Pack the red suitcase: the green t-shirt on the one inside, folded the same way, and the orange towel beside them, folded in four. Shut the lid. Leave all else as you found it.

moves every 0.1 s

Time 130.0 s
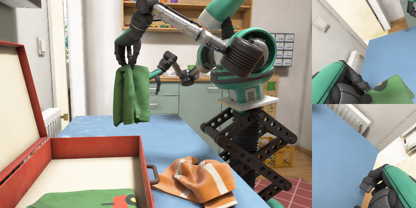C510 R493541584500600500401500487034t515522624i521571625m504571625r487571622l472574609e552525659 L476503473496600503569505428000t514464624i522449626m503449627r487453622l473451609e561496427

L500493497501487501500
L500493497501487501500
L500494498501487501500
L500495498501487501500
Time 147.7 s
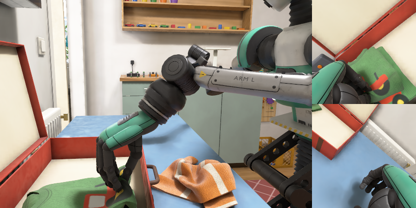C510 R513541469500600500401500487034t515522624i521571625m504571625r487571622l472574609e571526544 L483555354497600499599503512000t513462624i522449626m503449627r487453622l473451609e582510313

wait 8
L502502501500500499500
L503505503501500497500
L505507504501500495500
L505508504501500494500
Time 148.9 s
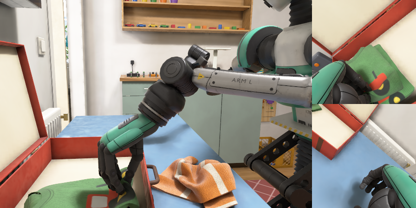C510 R513541469500600500401500487034t515522624i521571625m504571625r487571622l472574609e571526544 L484556355500600500599500512000t513462624i522449626m503449627r487453622l473451609e582510314

L505508504500500494500
L505509504500500494500
L505508504501500495500
L504506503501500496500
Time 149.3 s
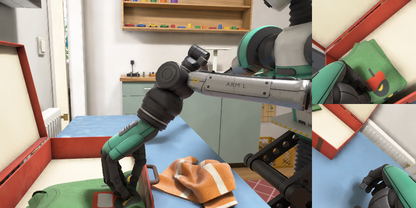C510 R513541469500600500401500487034t515522624i521571625m504571625r487571622l472574609e571526544 L486560357508600501599491512000t513462624i522449626m503449627r487453622l473451609e580511315

L502503502500500497500
L501501501
hold
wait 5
L500499500501500499500
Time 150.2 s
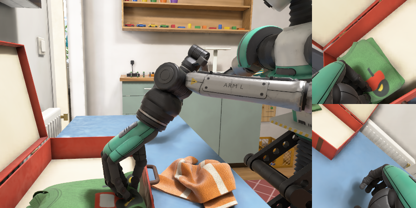C510 R513541469500600500401500487034t515522624i521571625m504571625r487571622l472574609e571526544 L486561357510599501599489512000t513462624i522449626m503449627r487453622l473451609e579511316

L499499500501500498500t506467483i497520490m502511493r500497500l499497500
L499499500500500498500t504487495i499502498m501497497r500492500l498492501
L499499500500500498500t502508500i499486500m501487499r499482501l499481500
L499498500500500497500t502515501i499483499m502485499r500481501l500481500
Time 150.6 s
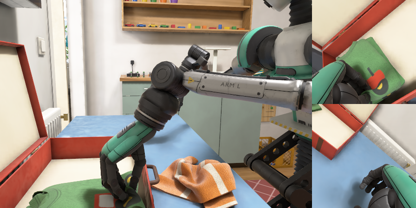C510 R513541469500600500401500487034t515522624i521571625m504571625r487571622l472574609e571526544 L486561357513599502598487512003t514461623i521444626m503443626r487444622l471442610e578511316

L498498500t502518501i499483498m502485499r501488500l501488499
L498498500500500498500t500510501i500491500m501492500r501494499l501494499
L498498499500500498500t500502500i500498500m500498500
L499496499r500498500
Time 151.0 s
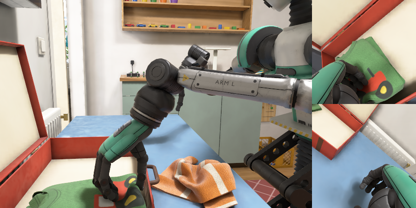C510 R513541469500600500401500487034t515522624i521571625m504571625r487571622l472574609e571526544 L485560357516599502598484512033t515477624i521429625m504430625r487431621l472428609e576511317

L500494500500500499500
L501493501
L500492500
L500492500
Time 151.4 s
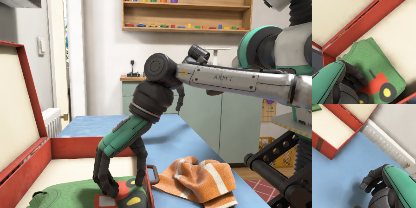C510 R513541469500600500401500487034t515522624i521571625m504571625r487571622l472574609e571526544 L486557357517598502598483511031t515476624i521430625m504431625r487430622l473428609e576510317

L500491499
L502487500
L503483499500500501500
L503481499500500502500
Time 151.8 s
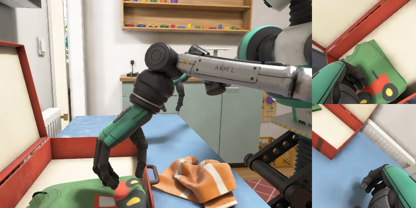C510 R513541469500600500401500487034t515522624i521571625m504571625r487571622l472574609e571526544 L486553357517599502598483512031t515476624i521430625m504431625r487430622l473428609e576509317

L504481498500500502500
L504481499
L503482499500500501500e502491497
L502488499500500501500
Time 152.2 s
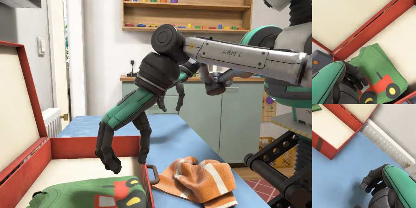C510 R513541469500600500401500487034t515522624i521571625m504571625r487571622l472574609e571526544 L487545356514599502598486512031t515476624i521430625m504431625r487430622l473428609e577506315

hold
hold
hold
hold
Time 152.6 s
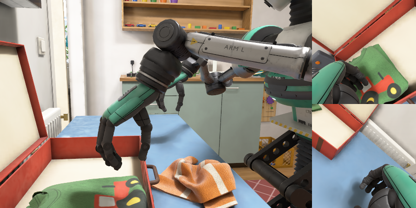C510 R513541469500600500401500487034t515522624i521571625m504571625r487571622l472574609e571525544 L487544356514599502598486512031t515476624i521430625m504431625r487430622l473428609e578506315

L503493497500501501500
L506485494
L509479490500501502500
L512477488500501502500
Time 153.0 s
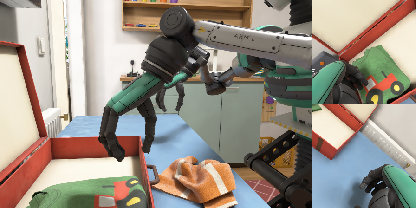C510 R513541469500600500401500487034t515522624i521571625m504571625r487571622l472574609e571525544 L490538354512599502599488510031t515476624i521430625m504431625r487430622l473428609e580504313

L515476486500502502500
L517475484499502502500
L519476483500502502500
L521477483
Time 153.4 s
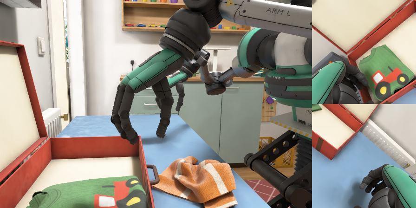C510 R513541469500600500401500487034t515522624i521571625m504571625r487571622l472574609e571525544 L497529347509600501599491508031t515476624i521430625m504431625r487430622l473428609e588500309

L522479482500501501500
L523481482500502500500
L523484483
L523487485500502499500
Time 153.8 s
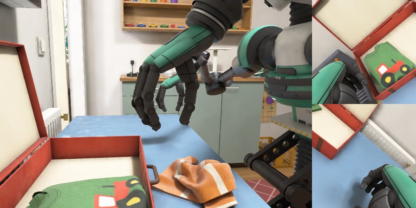C510 R513541469500600500401500487034t515522624i521571625m504571625r487571622l472574609e571525544 L506522340508600501599492506031t515476624i521430625m504431625r487430622l473428609e598496305

L520489487
L517492490
L510495494
hold
